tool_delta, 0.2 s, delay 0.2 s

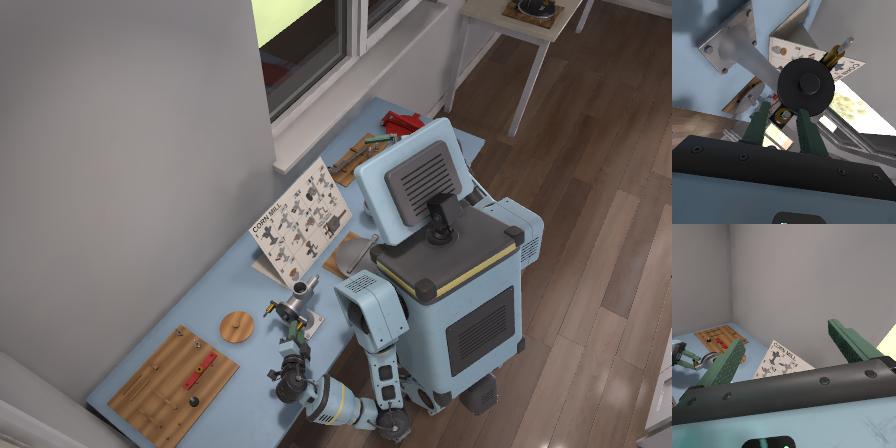R 91 1008 1000, -99 7 -9, -11 -41 90, 110. L -138 1390 643, 1 29 96, -42 -87 27, 36. Base. Camera 1561, -1 80 60, 100 1 0

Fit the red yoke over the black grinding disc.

R500500500 L500500498 B500500500
